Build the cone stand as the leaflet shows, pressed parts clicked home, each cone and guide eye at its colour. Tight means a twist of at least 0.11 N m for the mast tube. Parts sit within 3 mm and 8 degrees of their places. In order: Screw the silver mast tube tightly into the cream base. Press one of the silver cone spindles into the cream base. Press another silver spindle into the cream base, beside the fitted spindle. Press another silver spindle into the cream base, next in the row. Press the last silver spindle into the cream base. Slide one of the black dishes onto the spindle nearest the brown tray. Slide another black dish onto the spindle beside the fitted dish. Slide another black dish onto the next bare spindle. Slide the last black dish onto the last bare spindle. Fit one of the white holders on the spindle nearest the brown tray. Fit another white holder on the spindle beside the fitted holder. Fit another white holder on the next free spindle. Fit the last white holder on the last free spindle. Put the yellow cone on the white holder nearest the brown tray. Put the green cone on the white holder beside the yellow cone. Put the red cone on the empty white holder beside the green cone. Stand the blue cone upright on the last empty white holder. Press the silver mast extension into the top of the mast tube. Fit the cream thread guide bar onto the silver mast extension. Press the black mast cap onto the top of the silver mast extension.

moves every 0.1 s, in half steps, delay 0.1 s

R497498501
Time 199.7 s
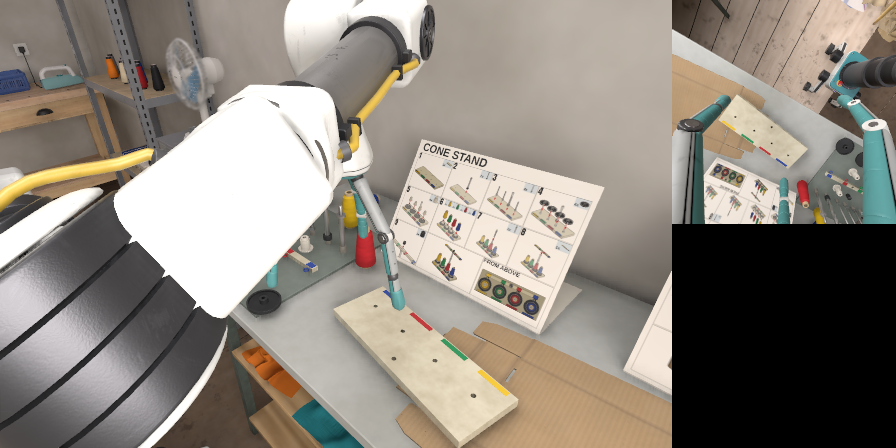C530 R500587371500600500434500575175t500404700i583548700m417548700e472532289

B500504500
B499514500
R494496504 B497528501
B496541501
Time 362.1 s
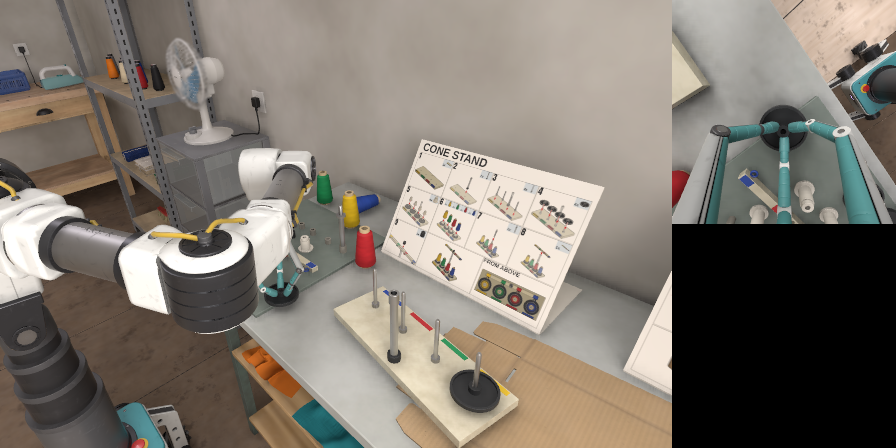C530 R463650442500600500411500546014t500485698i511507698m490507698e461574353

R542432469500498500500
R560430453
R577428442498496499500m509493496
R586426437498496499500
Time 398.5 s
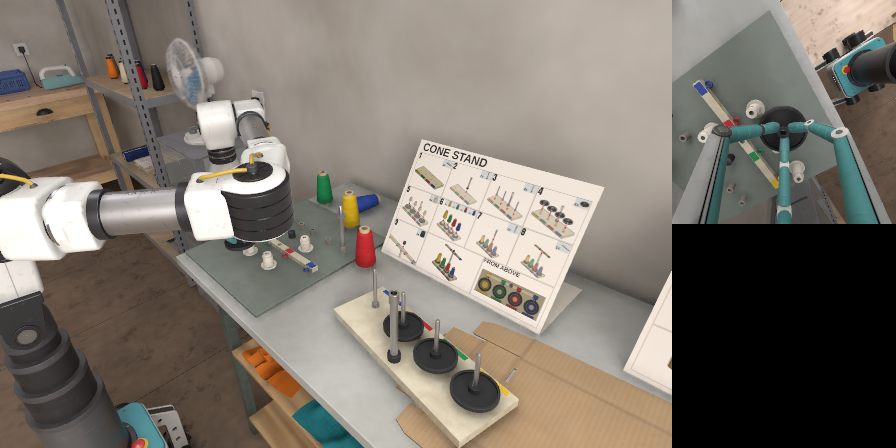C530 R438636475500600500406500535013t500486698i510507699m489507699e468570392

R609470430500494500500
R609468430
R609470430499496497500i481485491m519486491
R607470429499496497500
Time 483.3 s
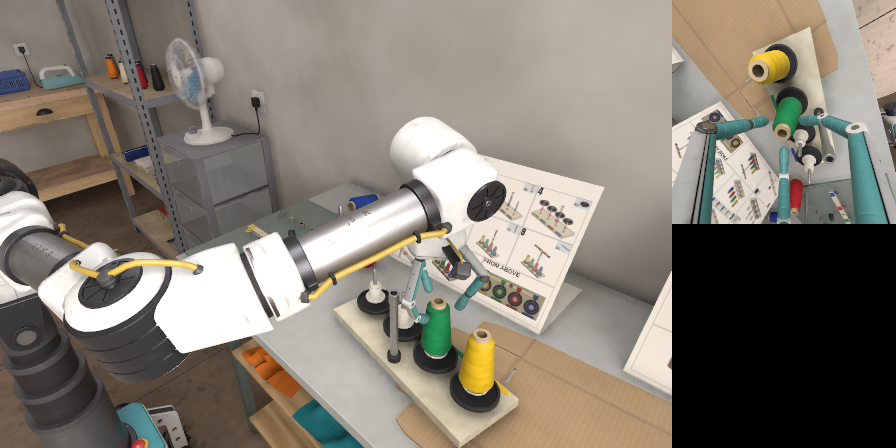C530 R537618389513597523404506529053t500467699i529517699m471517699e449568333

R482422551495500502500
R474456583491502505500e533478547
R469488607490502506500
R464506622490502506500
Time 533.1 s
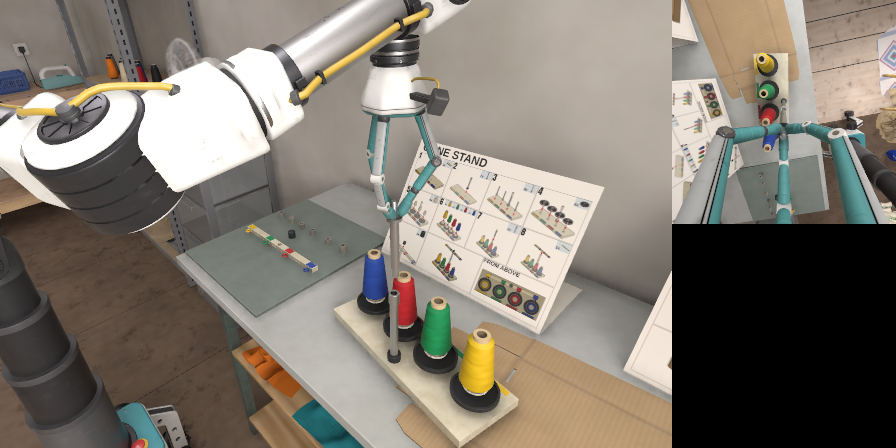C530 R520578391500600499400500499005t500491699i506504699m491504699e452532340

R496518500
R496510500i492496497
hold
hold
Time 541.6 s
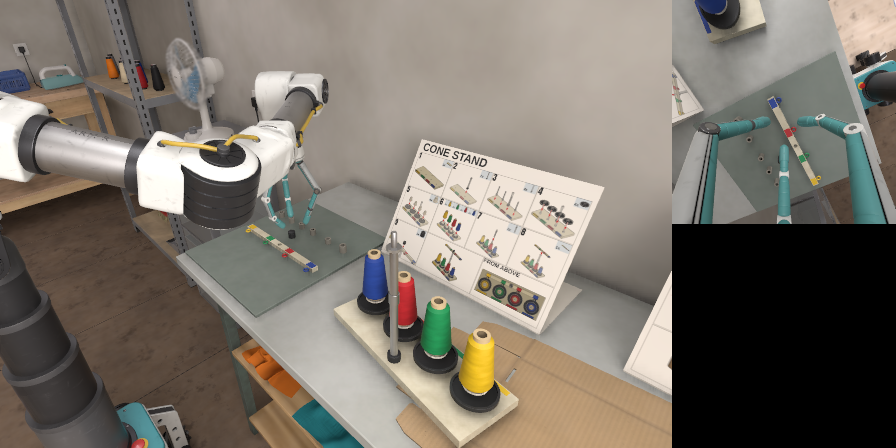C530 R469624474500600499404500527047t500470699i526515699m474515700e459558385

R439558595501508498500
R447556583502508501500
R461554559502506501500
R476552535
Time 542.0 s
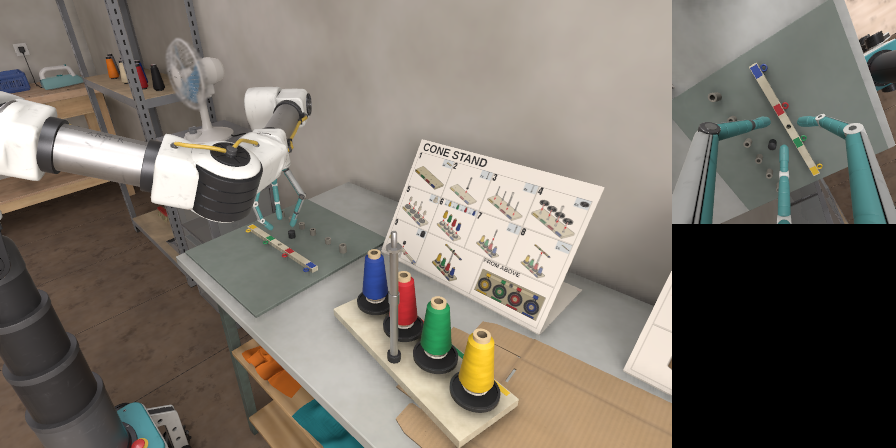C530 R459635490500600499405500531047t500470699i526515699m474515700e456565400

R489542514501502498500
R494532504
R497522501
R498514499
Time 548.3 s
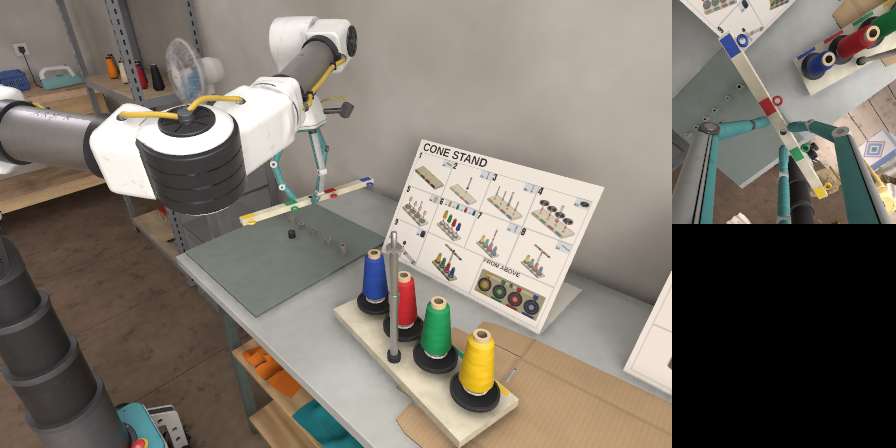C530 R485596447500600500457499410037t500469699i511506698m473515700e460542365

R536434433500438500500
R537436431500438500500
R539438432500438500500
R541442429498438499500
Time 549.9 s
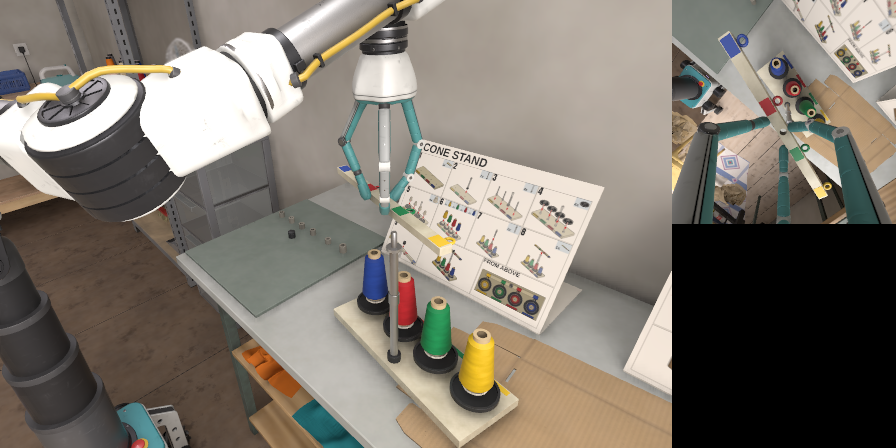C530 R518574395500600499584499445037t500469699i511506698m473515700e452529341

R507528481
R500526491
R496518498
R495512502
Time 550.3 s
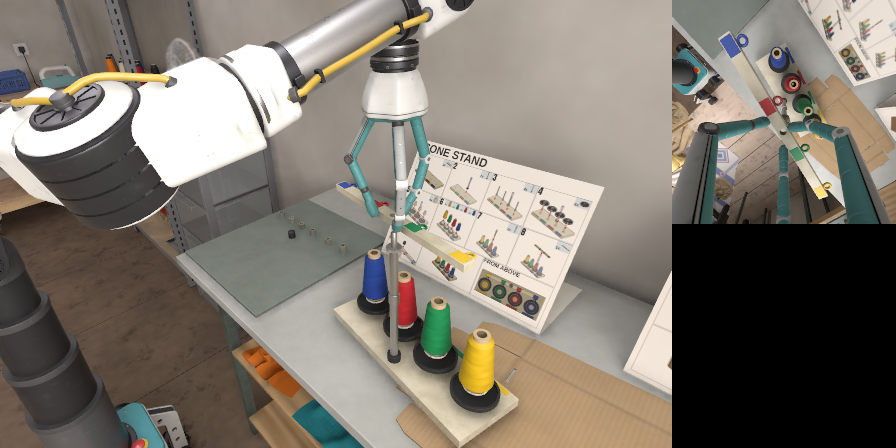C530 R520579391501600498588499452037t500469699i511506698m473515700e451530339

hold
hold
R497498501
hold
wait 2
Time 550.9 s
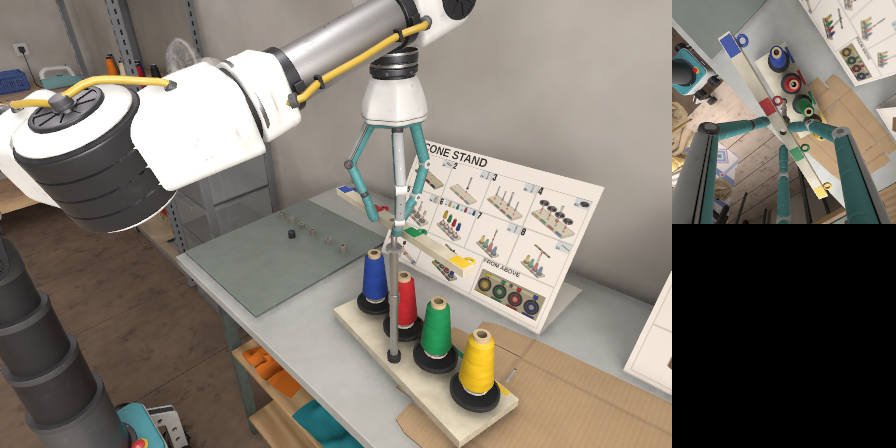C530 R520580391501600498588499452037t500469699i511506698m473515700e451530339

hold
hold
R495494502
hold
hold
R496496500
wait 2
R496504498503498499500
R496510498503496499500
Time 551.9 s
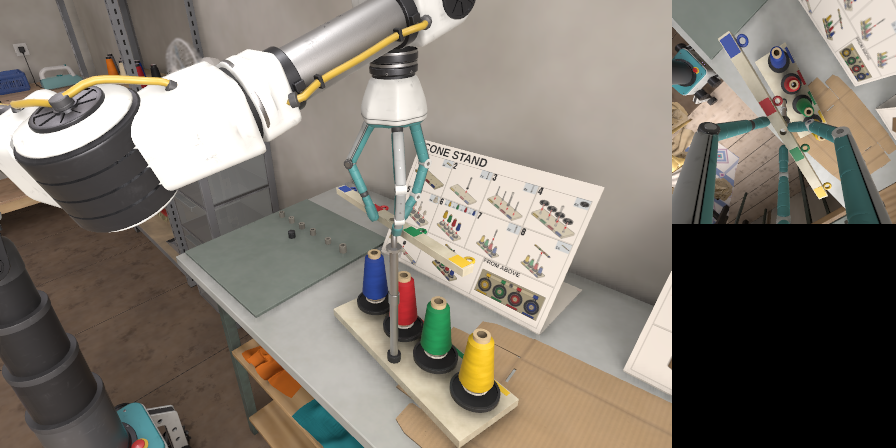C530 R520580391501600498588499452037t500469699i511506698m473515700e451530338

R496514498
R496514498501498498500
R497512501
R497512501
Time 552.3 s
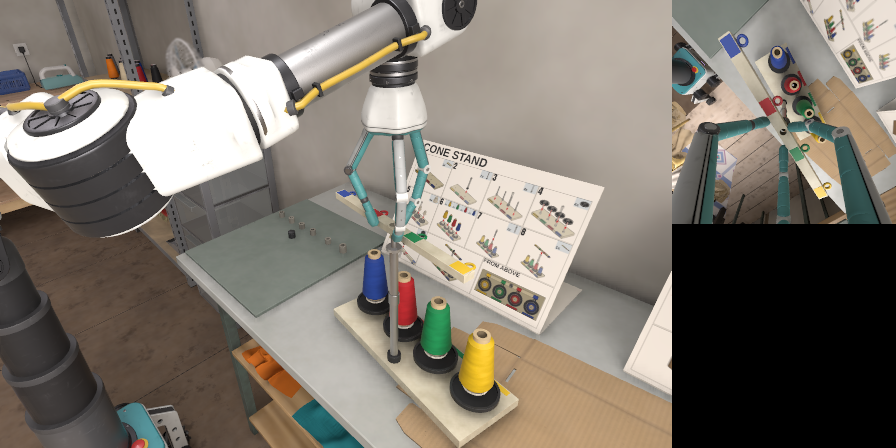C530 R520583391501600499589499453037t500469699i511506698m473515700e450531337

R496508500
hold
hold
hold
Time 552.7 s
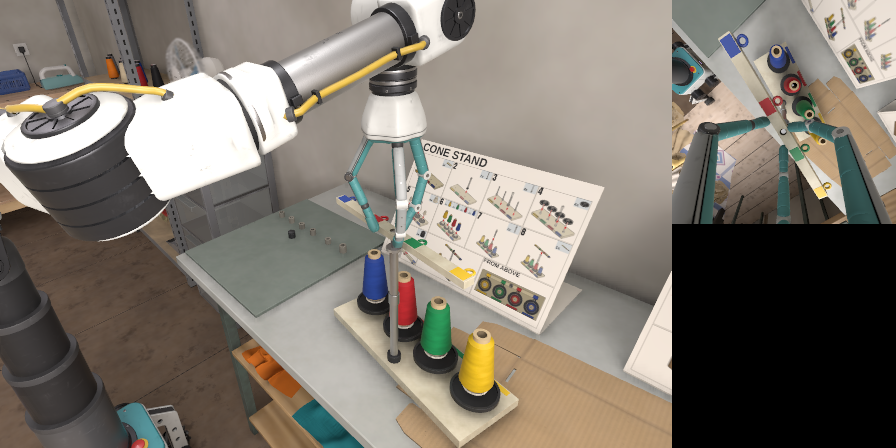C530 R520585391501600500589499454037t500469699i511506698m473515700e450531337

R497508501
R497518501
R496524500
R496520500
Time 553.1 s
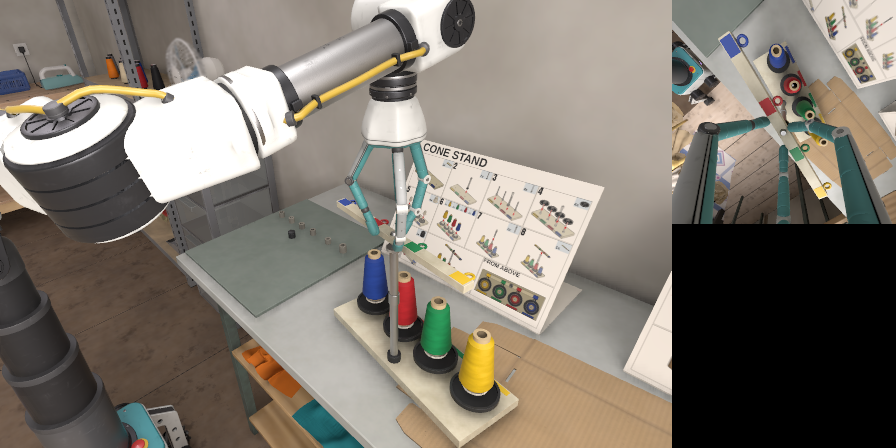C530 R520587391502600500589498454037t500469699i511506698m473515700e450532337

R496512500
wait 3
Ri498499500
Ri500500501m501500500
R497484501t500499500i501501500m499501500
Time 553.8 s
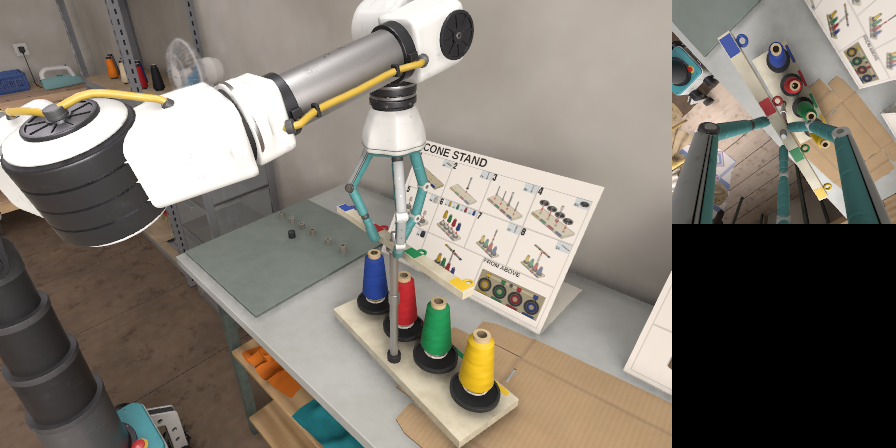C530 R520589391501600500589499454037t500469699i511507699m473515700e450532336

R497464501t500498500i501501499m498501500
R496438503t500497500i502501499m497502500
R492424507i503502500m498501500
R483432527500506500500t500500501i508505501m501500500
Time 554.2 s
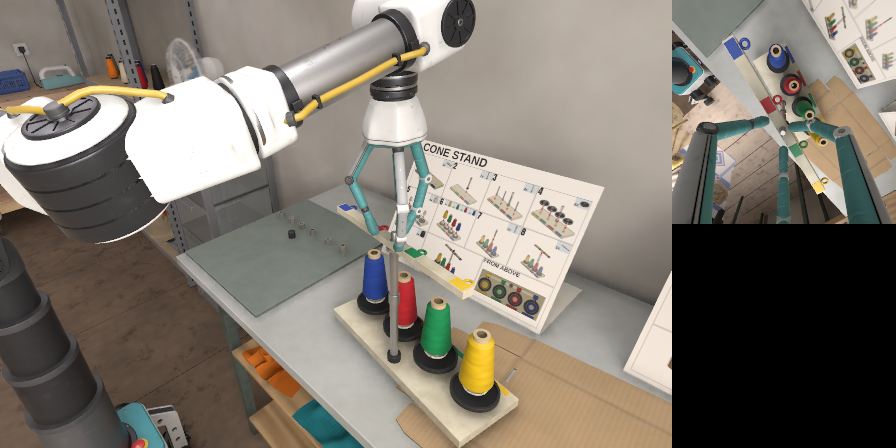C530 R520585391501600500589499454040t500467699i513508698m471516700e450531337

R471452551500510500500t500502500i512507501m503499500
R458478578500516500500t500503500
R449496597500520500500e518504533
R442508612500522500500i502501500e520508541
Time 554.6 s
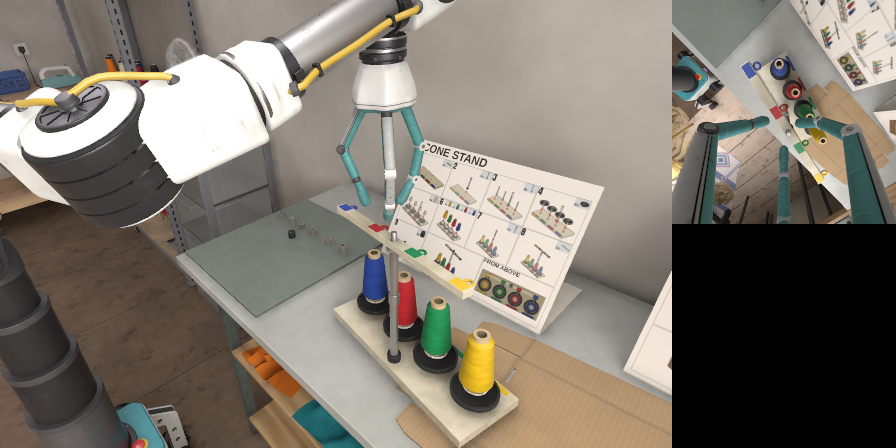C530 R516576398502600500586499449048t500468700i524514699m473516700e452530341

R438512619500522500500e523508549
R435516622500522500500i501500500
R435518622502524501500
R436524620502524501500
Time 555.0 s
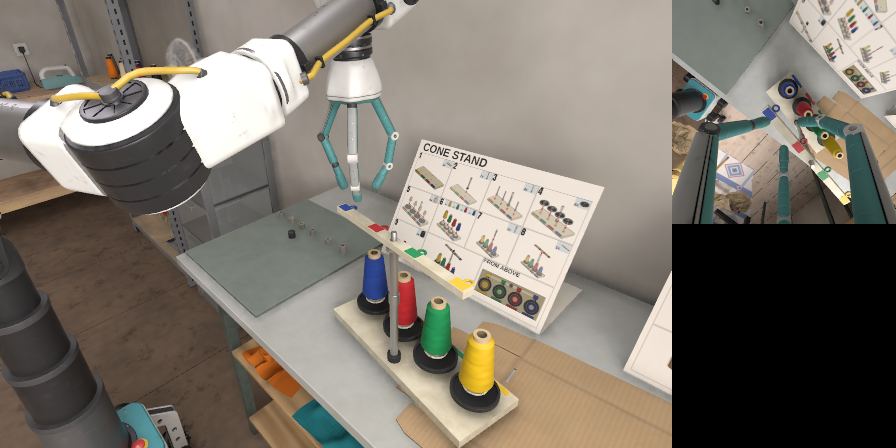C530 R507578418502600499579498438048t500469700i526515699m473515700e456532349

R439532617502524501500
R442544612500524500500
R442556607502524501500
R444566604502524501500
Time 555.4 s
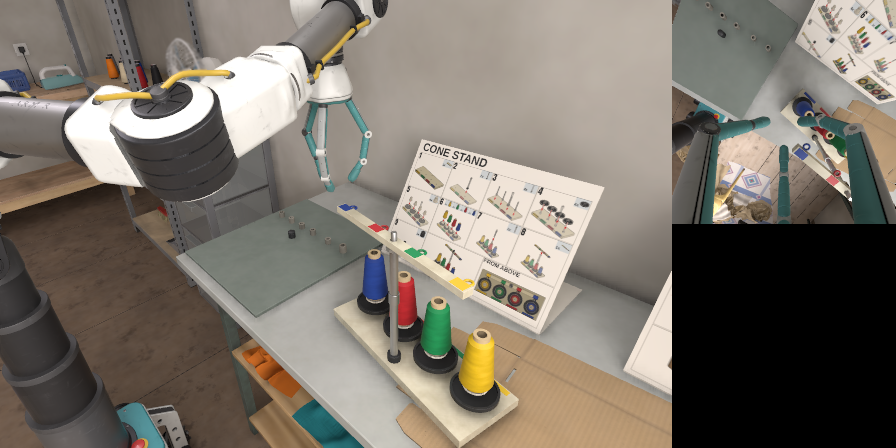C530 R496584438501600499569499428048t500469700i526515699m473515700e460535361

R447572601502524501500
R447576601500524500500
R447576601502524501500
R448578599502524501500
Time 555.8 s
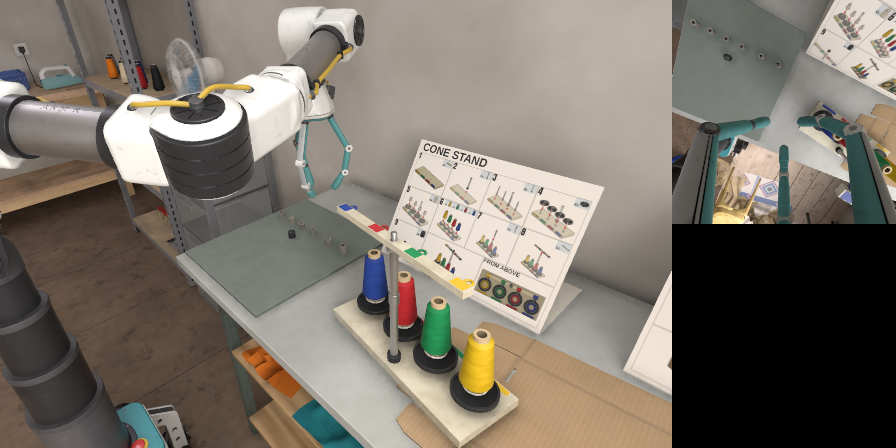C530 R488596456501600499558499418048t500469700i526515699m473515700e462541373

R446576598503524499500
R446576598501524498500
R448576599501524498500
R448578599500524500500
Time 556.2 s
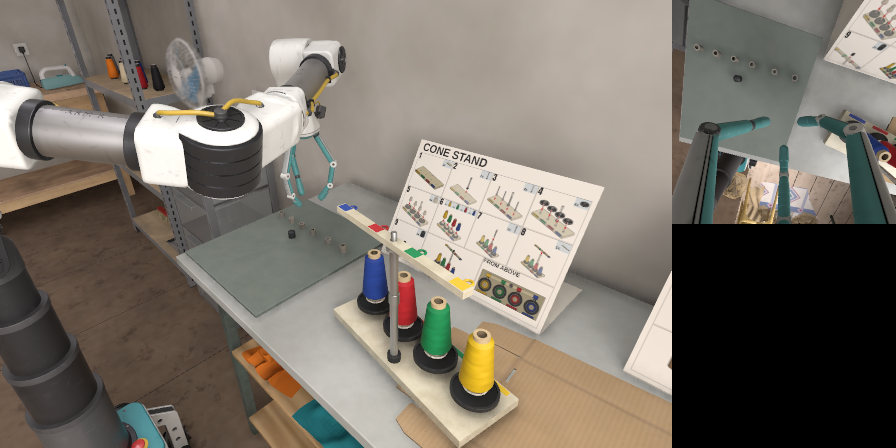C530 R479610473500600500545499411048t500469700i526515699m473515700e462548387

R448578599502524501500
R448578599503522499500
R449576597503522499500
R452572590503522499500
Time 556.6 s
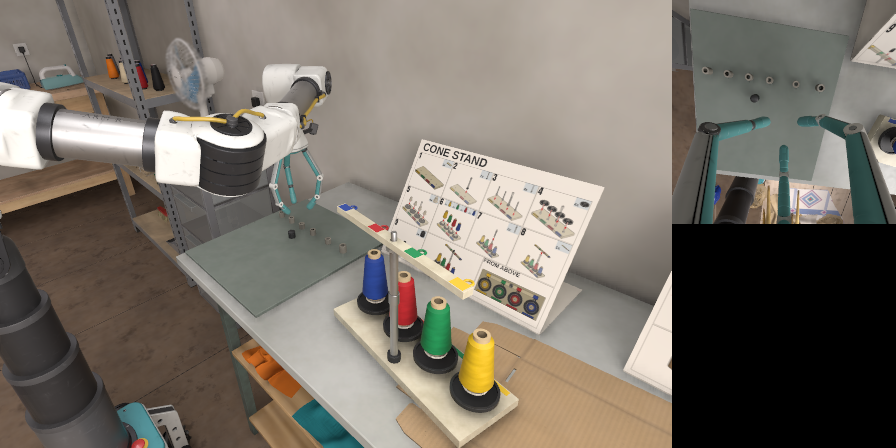C530 R470624490500600499532500405048t500469700i526515699m473515700e458555402

R457570579503520499500
R467566555501514498500
R479558534501508498500
R489546514
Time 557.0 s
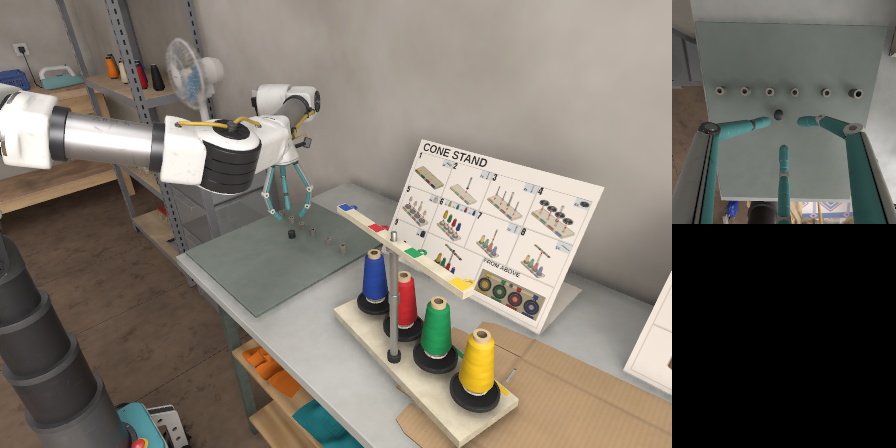C530 R463637504500600500521500402048t500469700i526515699m473515700e453561416

R496532505
R497520501
R498512499
hold
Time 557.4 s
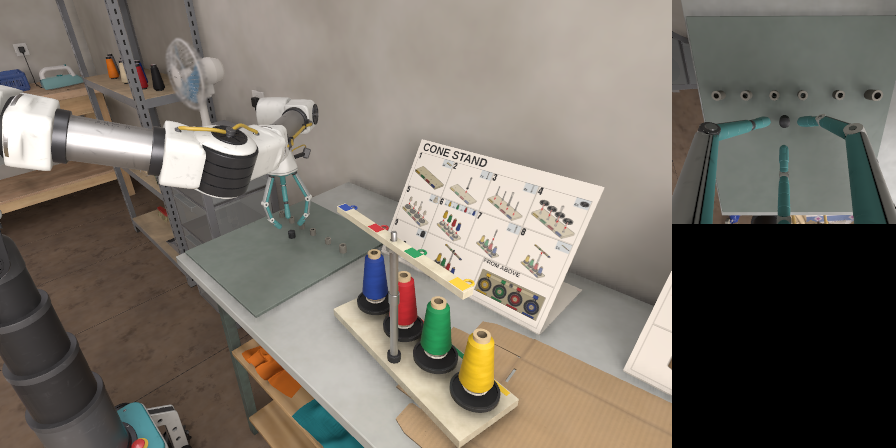C530 R462644506500600500519500402048t500469700i526515699m473515700e451564418

R498502499
hold
hold
hold
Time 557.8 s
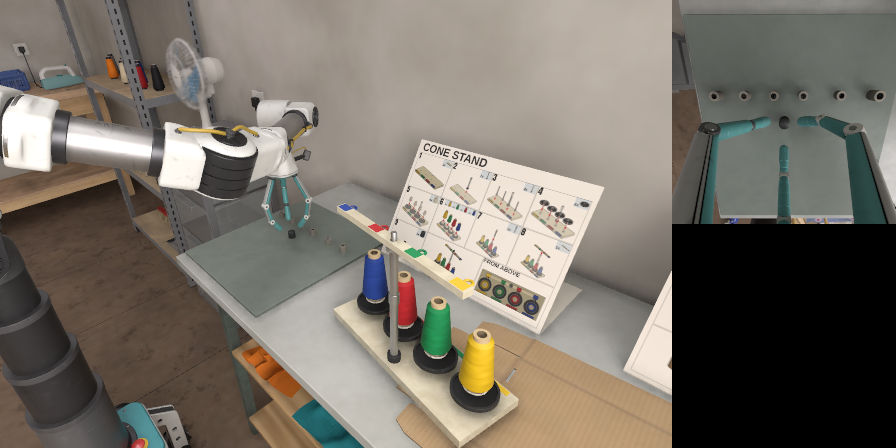C530 R462645506500600500519500402048t500469700i526515699m473515700e451564418

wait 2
R499512502t500505500i496498500m505497500
R501526503
R501538503t500505500i496498500m505497500
R499536502t500503499i497498499m504498499
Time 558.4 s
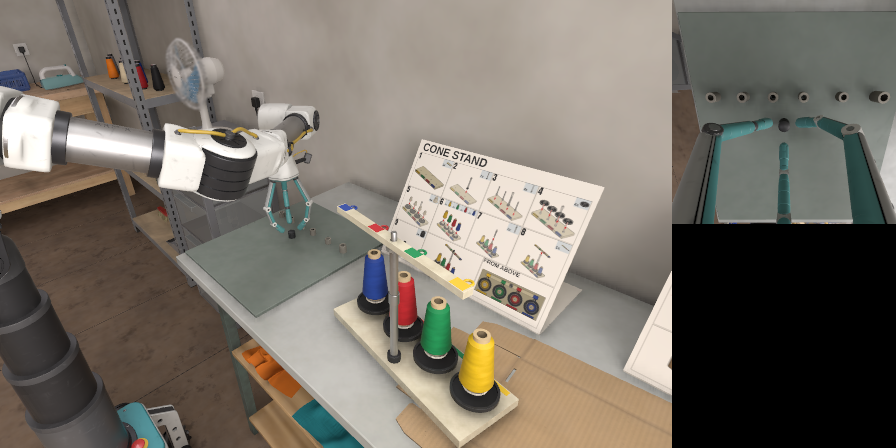C530 R463648507500600500519500402039t500474700i523513699m478513700e451565418

R497524501t500508498i492495498m509495497
R497512501500500500500t500501500i499499500m502499500
Ri501501501m498501501
hold
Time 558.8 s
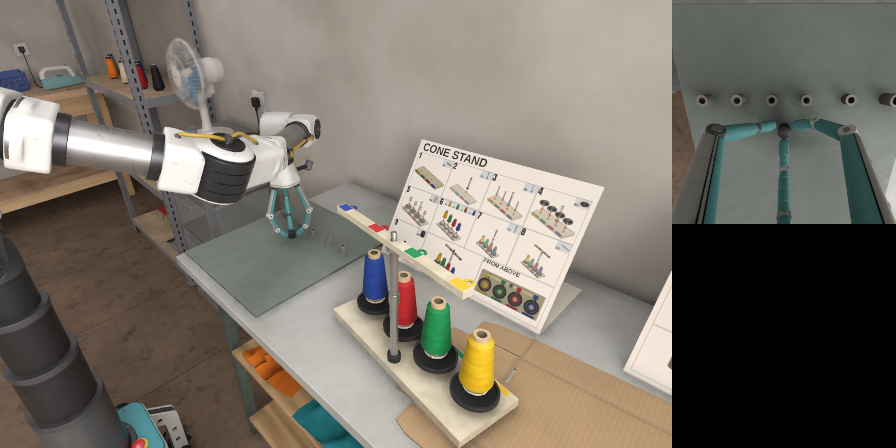C530 R463652507500600500519500402031t500477699i519511699m482510699e449567419

hold
Rm499501500
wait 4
R498498499t500505500i496497500m505497500
Rt500511500i491495500m509494500
Rt500503499i496498499m504497499
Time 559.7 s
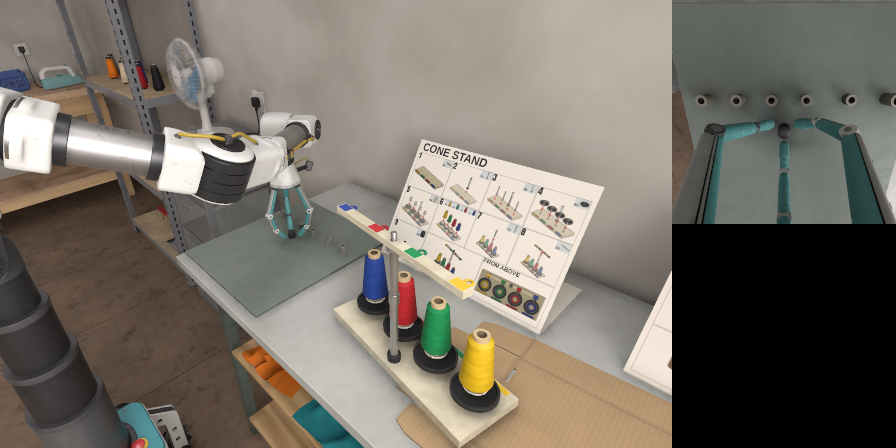C530 R463652507500600500519500402032t500478699i520511699m481511699e449567419

Rt500507498i490494497m509494497
Rt500503500i498498500m503499500
Rt500501500i498499500m502499500
Rt500505498i493496497m508496497
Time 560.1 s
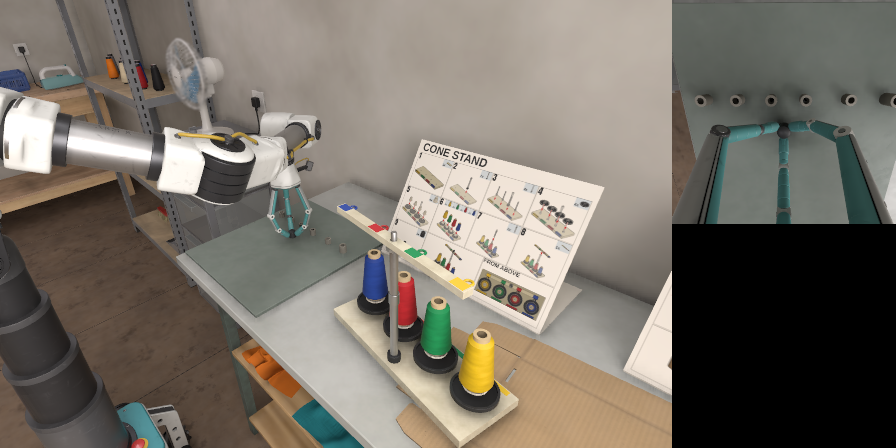C530 R463652507500600500519500402016t500485699i513507699m487507699e449567419

Rt500509496i486492494m514492494
R498488499t500510497
R496474498
R499456497i486493495
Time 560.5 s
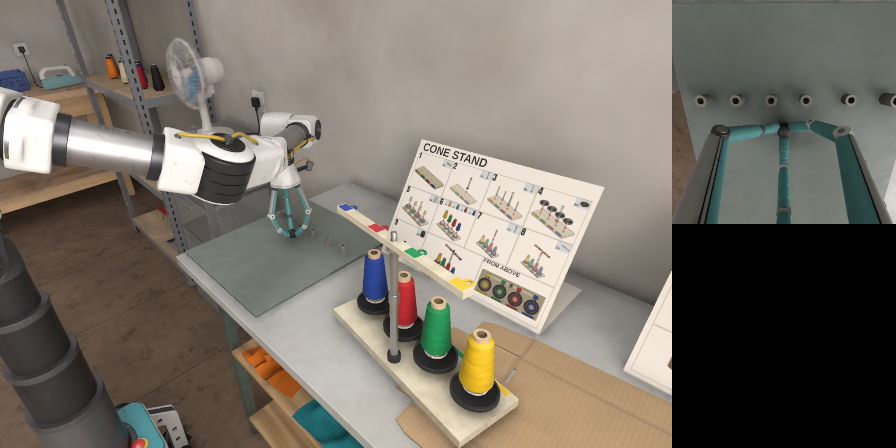C530 R463652507500600500519500402014t500486698i512507698m489506698e449567419

R501442494
R506434483
R513428468
R523424447
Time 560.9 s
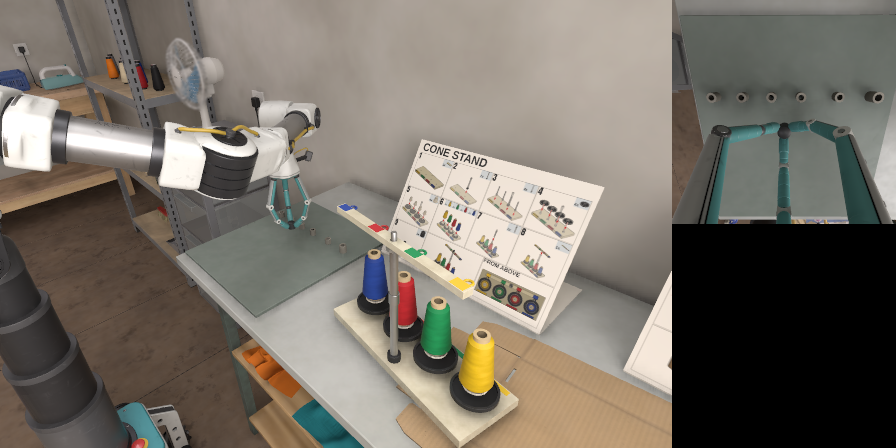C530 R464642505500600500519500402014t500486698i512507698m488506698e453562415

R533418427
R541418411
R544418404
R545416402
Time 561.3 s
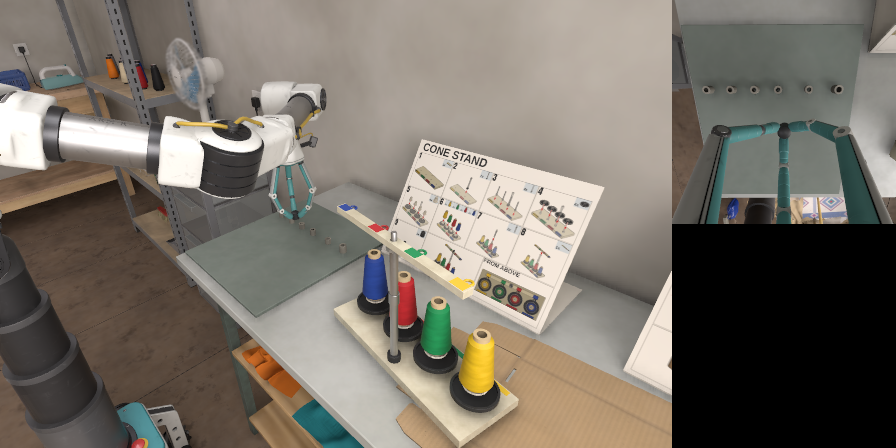C530 R469631494500600501519501402014t500486698i512507698m488506698e457558405

R542416403
R542416403
R543416401
R545416402
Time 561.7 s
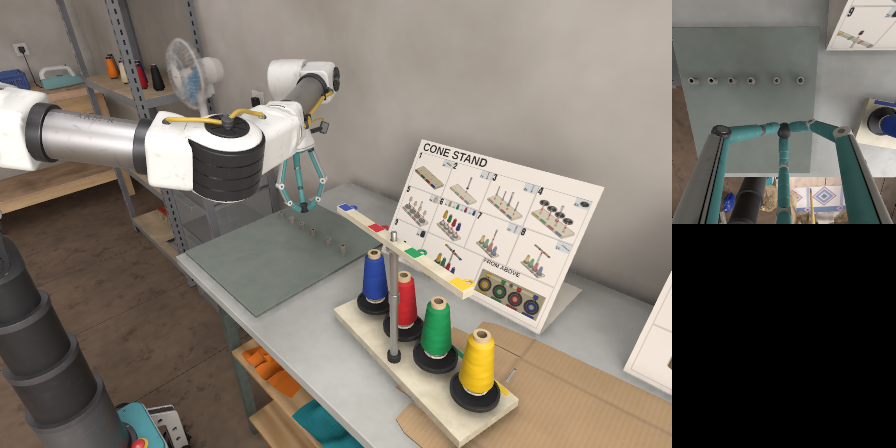C530 R477617477500600501519501402014t500486698i512507698m488506698e461551390

R545416402497502501500
R544416404
R544416404
R543416401
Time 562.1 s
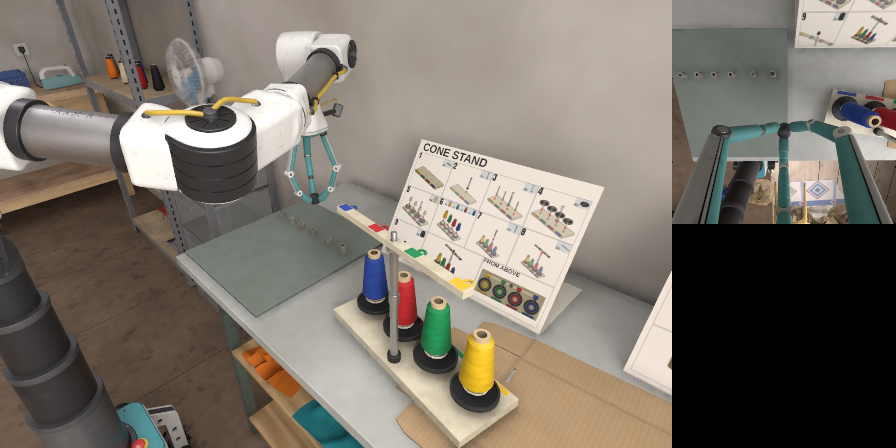C530 R486603461500600500519500402014t500486698i512507698m488506698e462544376

R543418401
R546420400
R547424398
R549434393
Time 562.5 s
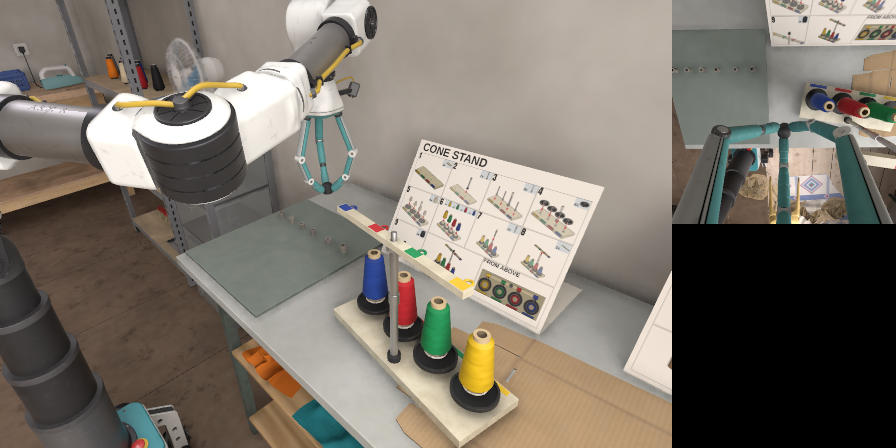C530 R494589443500600500519500402014t500486698i512507698m488506698e460538364

R549442388
R551454385
R554464384
R554470382
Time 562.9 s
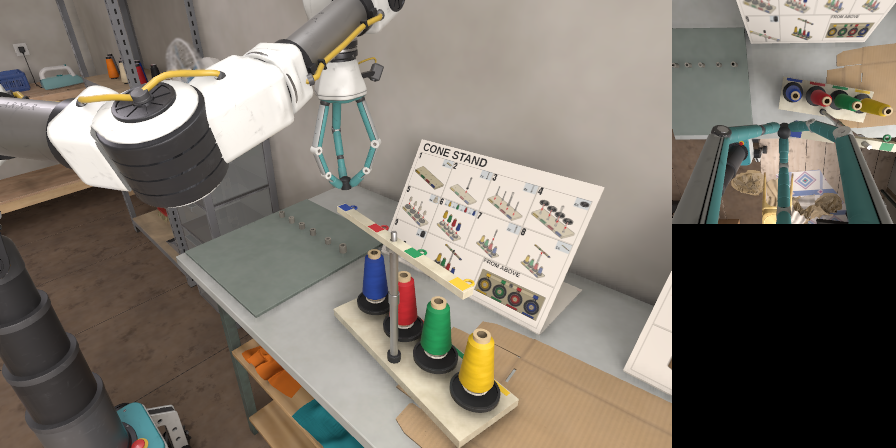C530 R503579425500600500519500402014t500486698i512507698m488506698e458533353

R555474380
R551476385499500497500i486494495m514494495
R546478395
R536490415
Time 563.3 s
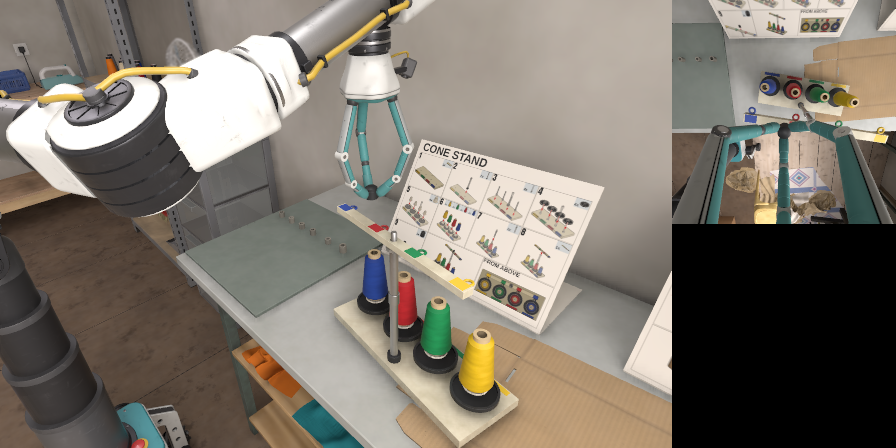C530 R515574402500600500519500402014t500487698i512507698m488506698e453530342

R524510441
R515526465
R506530483
R501522494
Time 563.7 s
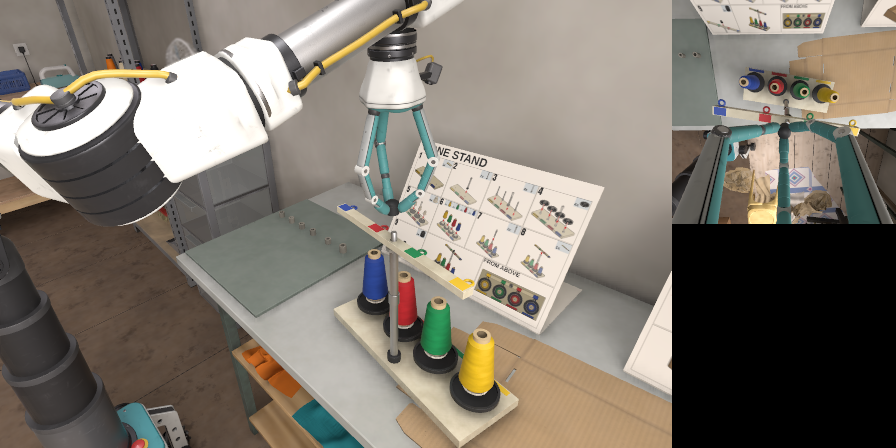C530 R519576392500600500519500402014t500487698i512508698m488507698e452530340

R496516500
R495508502
hold
hold
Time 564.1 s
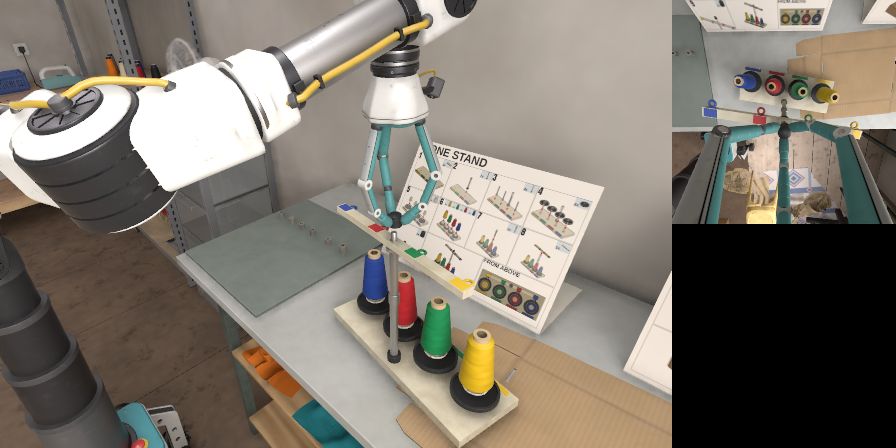C530 R520580391501600499519499402014t500487698i512508698m488507698e451531338

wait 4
R495496502
hold
hold
hold
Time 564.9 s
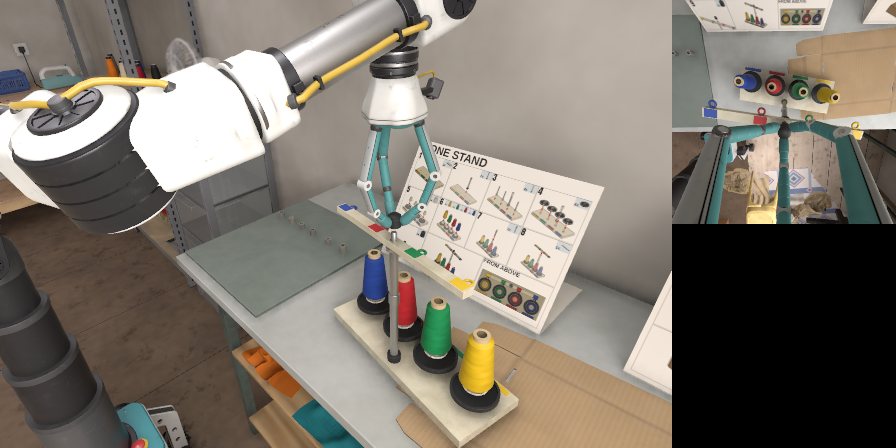C530 R520580391501600500519499402014t500487698i512508698m488507698e451531338

R494498499
R494500499
R494504499
R494506499t500507498i486493495m515495495
R496506500
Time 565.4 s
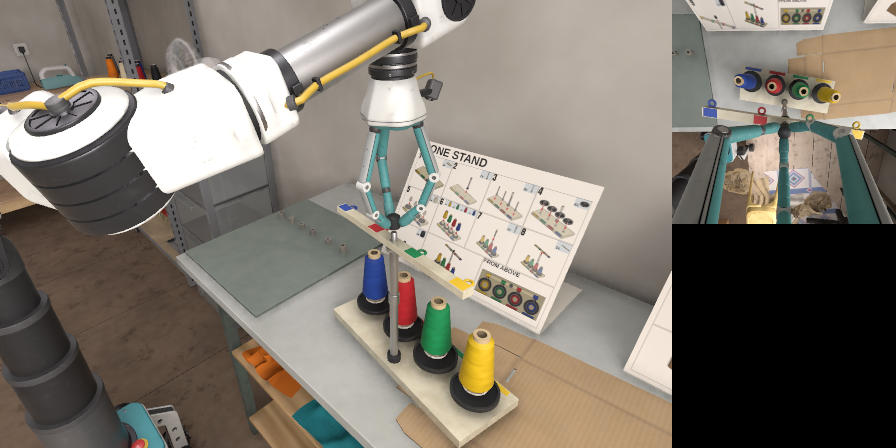C530 R519580391501600500519499402014t500487698i512508698m488507698e451531338

R496504500
R496502500
hold
hold
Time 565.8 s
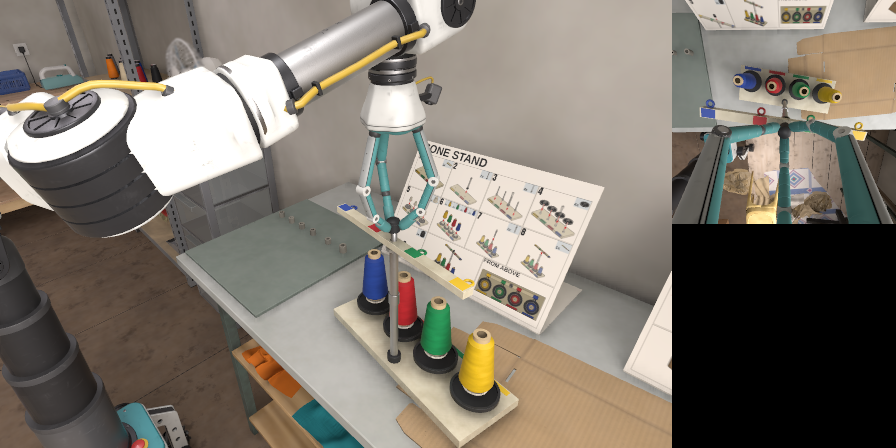C530 R519582391501600500519499402014t500487698i512507698m489507698e450531338

hold
R497500501
R497506501
R496510500
R496510500
hold
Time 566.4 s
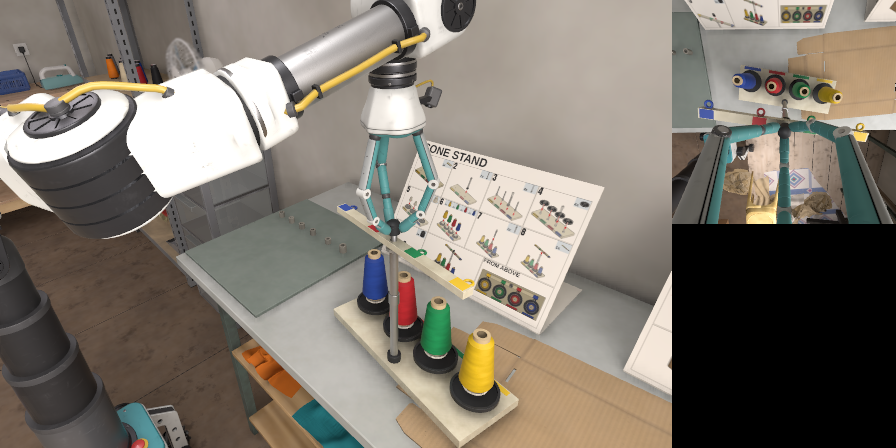C530 R519583391501600499519499402014t500487698i512507698m489507698e450531337

hold
Rm514493495
hold
hold
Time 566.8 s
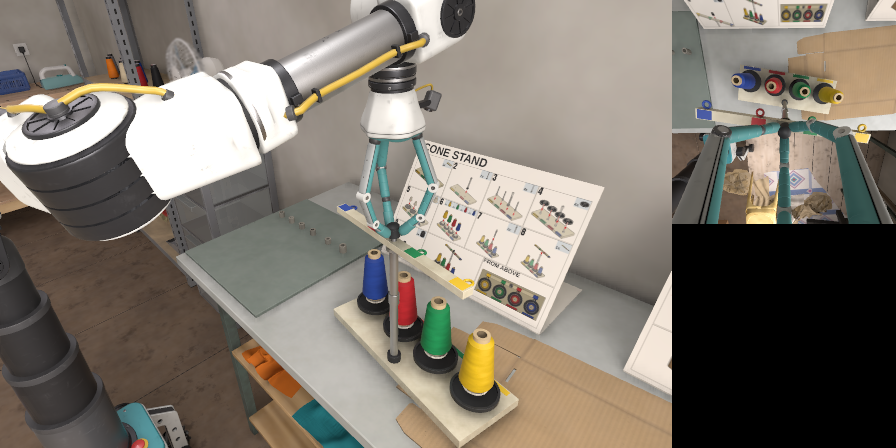C530 R519584391501600500519499402014t500487698i512507698m489507698e450531337

R496504500t500513495i477489490m521489490
R497510501t500518493i472487487m526487487
R496516500i472486487m527486487
R496518500
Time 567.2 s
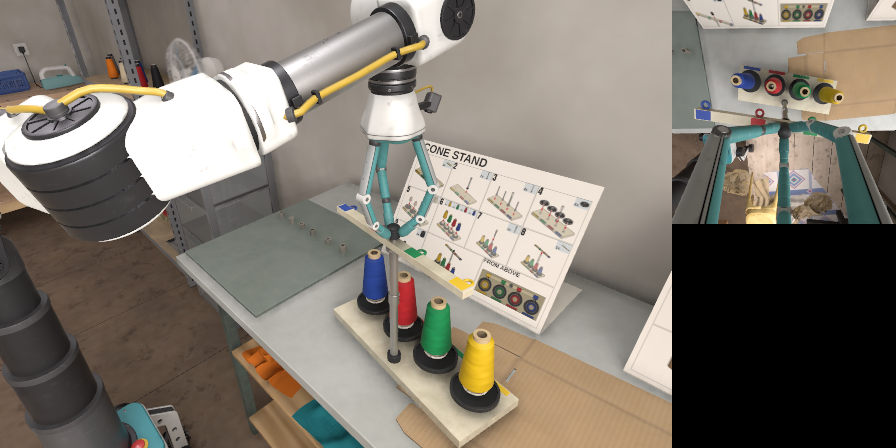C530 R519585391501600499519499402013t500488698i512508698m489506698e450532337

R496518500i472485487m527487488
R498524499t500516494i473485487
hold
Rt500517493i474484488m525486488
